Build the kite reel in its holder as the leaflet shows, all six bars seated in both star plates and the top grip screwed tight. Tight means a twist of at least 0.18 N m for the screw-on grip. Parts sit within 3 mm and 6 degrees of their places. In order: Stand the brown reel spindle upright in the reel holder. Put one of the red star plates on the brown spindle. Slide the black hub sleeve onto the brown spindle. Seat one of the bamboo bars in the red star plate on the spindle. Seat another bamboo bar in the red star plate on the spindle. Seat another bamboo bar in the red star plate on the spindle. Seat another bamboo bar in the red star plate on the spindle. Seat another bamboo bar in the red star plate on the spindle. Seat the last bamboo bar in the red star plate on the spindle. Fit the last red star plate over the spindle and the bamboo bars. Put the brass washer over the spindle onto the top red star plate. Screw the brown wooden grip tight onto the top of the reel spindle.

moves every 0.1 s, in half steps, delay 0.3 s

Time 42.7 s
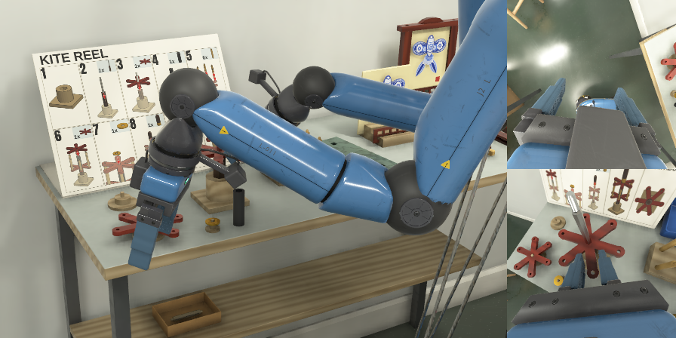C523 R492640596439570537552500586029e607609579 L465631488474597505519500598094e553605475

R521464488
R525450485
R516442490
R506446496
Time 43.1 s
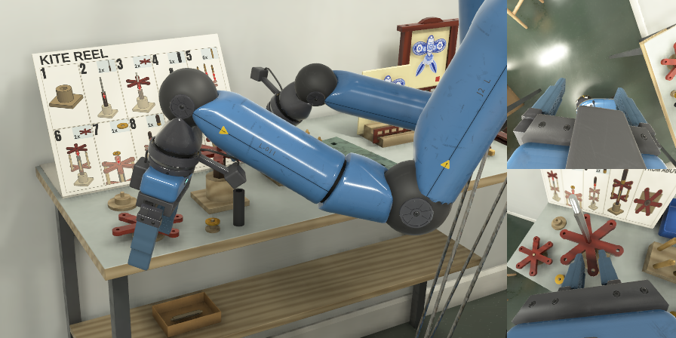C523 R494638595439570537552500586029e608609580 L465631488474597505519500598094e553605475

R501468498
R498490499
hold
hold
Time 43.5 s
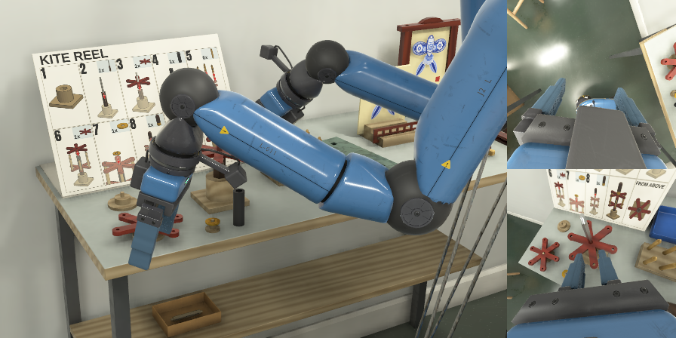C523 R497626593439570537551500586029e609609581 L465631488474597505519500598094e553605475

R502498501 B499500500
B494504501
B483510502
R504498497 B472516502
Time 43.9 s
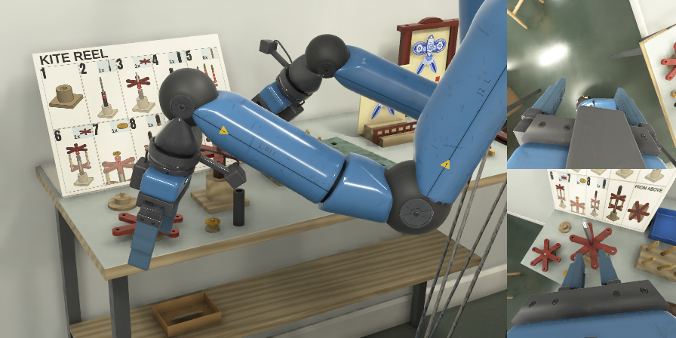C523 R497625593439571537552500586029e608609581 L465631488474597505519500598094e553605475

B463521502
B458524502
B457524503
B460522503
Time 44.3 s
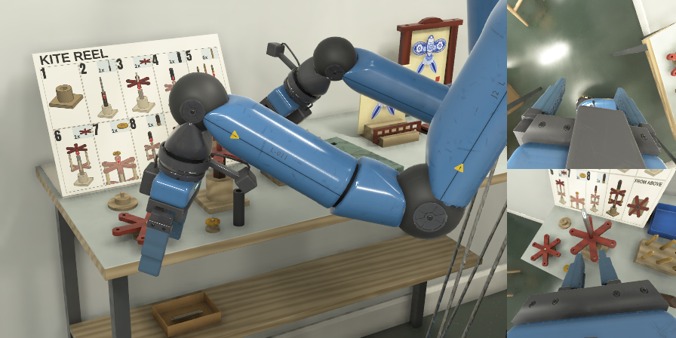C523 R502626589440571536551500586029e615609576 L471632484475597505519500598094e560605471

B467519502
B477514501
B488507501
hold
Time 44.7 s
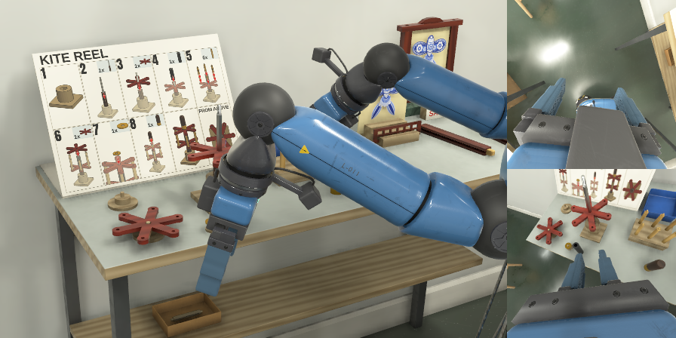C523 R522625576439570536551500586029e632609565 L491631470474596505518499598094e579605459

hold
hold
hold
hold
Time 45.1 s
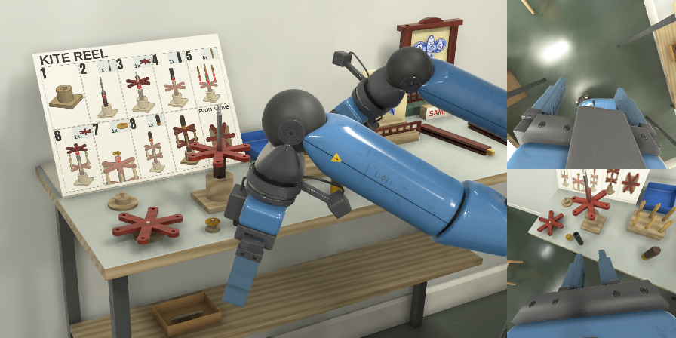C523 R528625571438570536550500586029e639609561 L497631466474596505518499598094e585605455

hold
hold
hold
R495502502500500500514
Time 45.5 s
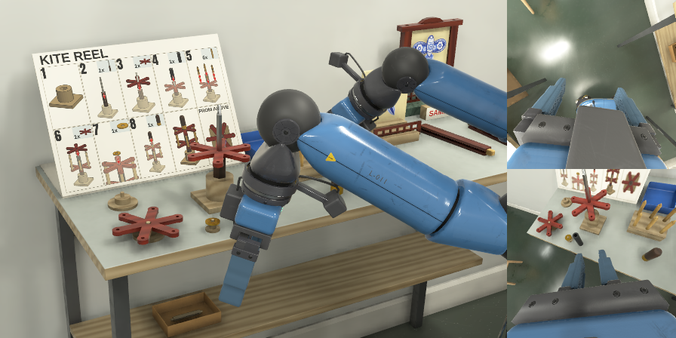C523 R527625572439570536550500586029e638609561 L496631467474597505518500598094e585605455

R482510500
R464520500
R445532500500502500500
R431540500
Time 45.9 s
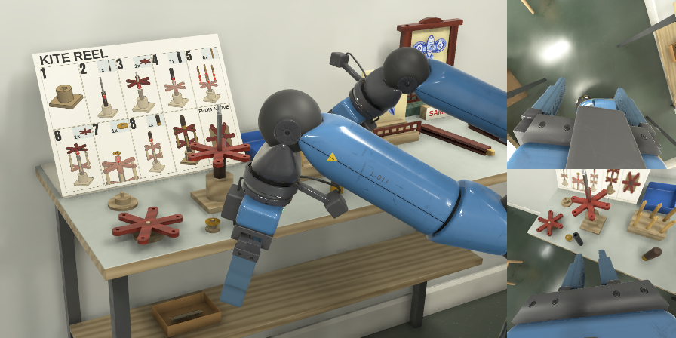C523 R527625572439570536550500586029e638609561 L496631467474597505518500598094e585605455

R427542500
R428542501500502500500
R442534501
R455526500
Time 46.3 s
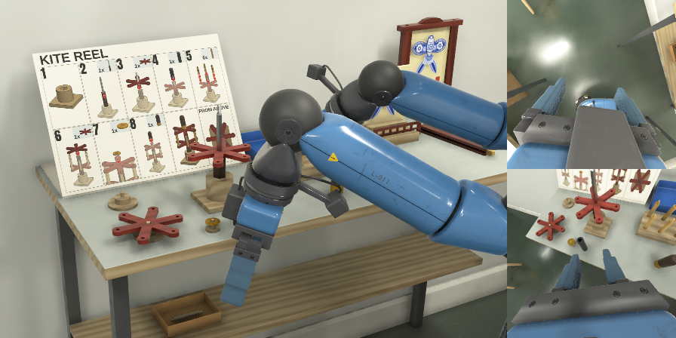C523 R515632572439570536551500586043e628610560 L497631466474597505518500598094e585605455

R475516501
R490510502
R497506501
R499504502
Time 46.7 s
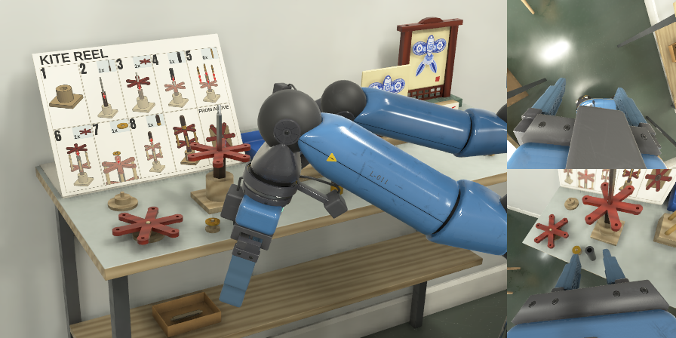C523 R502640572440570537552500585043e616610558 L496631467474597505518500598094e585605455

hold
hold
hold
hold
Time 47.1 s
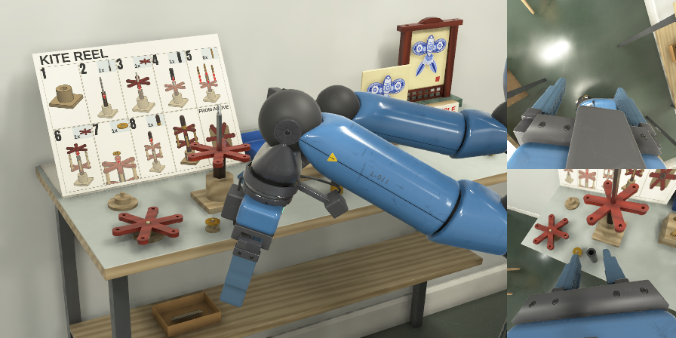C523 R500642573439570537552500585043e615610558 L497631467474597505518500598094e585605455

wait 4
R497508501
R491520505
R482536509
R477548511498500499500
R479546512
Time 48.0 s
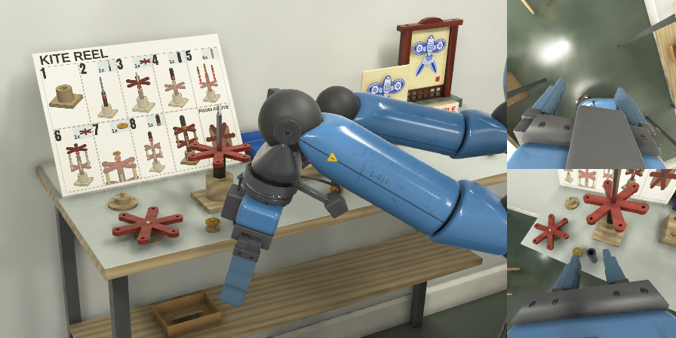C523 R500642573439570537552500585043e615610558 L497631466474597505518500598094e585605455

R481538511
R488530507
R491522505
R494512504
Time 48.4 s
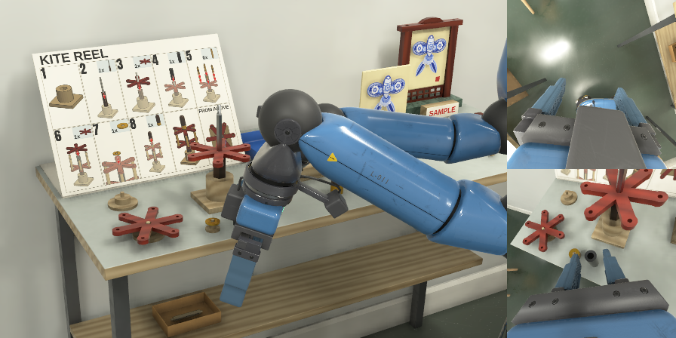C523 R496652575440571537552500585043e611610558 L496631466474597505518500598094e585605455

R499502502
hold
R500498500500500500460
R500500500500500500460
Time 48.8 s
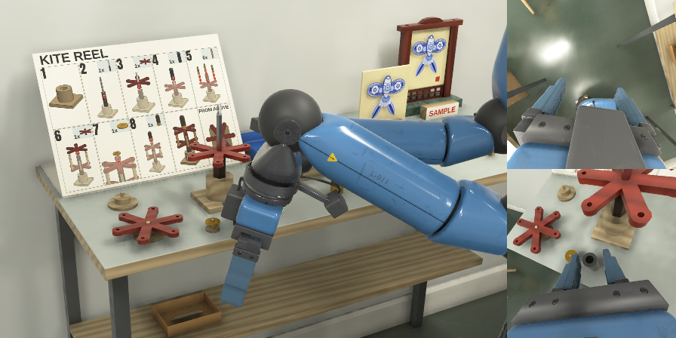C523 R493657576440571536552500585043e608610558 L497631466474597505518500598094e585605455

R500500500500500500460
hold
R500498500500500500462
hold
R500496500
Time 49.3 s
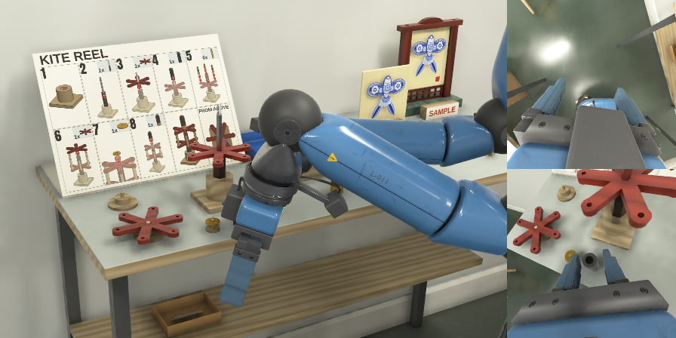C523 R493657576440571536552500585038e608610558 L497631466474597505518500598094e585605455

R500484500
R502466501
R501442503500502500500
R499418506500504500500
